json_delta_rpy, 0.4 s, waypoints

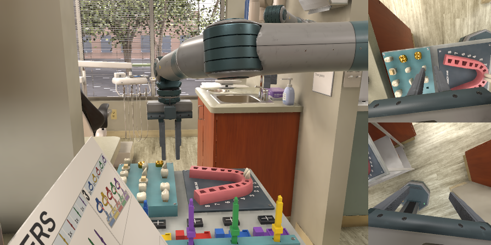R 477 -213 228, 0 0 -100, 0 -100 0, 128. L 669 275 52, -1 -1 -100, -85 -52 1, 30. Base. Camera 246 1055 374, 42 -87 -24, -90 -44 0

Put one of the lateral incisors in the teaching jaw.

{"right": {"position": {"x": -0.3, "y": 0.0, "z": 0.4}, "rotation": {"roll": 0.0, "pitch": -0.1, "yaw": 0.0}}, "left": {"position": {"x": 20.5, "y": 5.1, "z": -31.6}, "rotation": {"roll": 0.3, "pitch": -0.5, "yaw": -1.0}}}
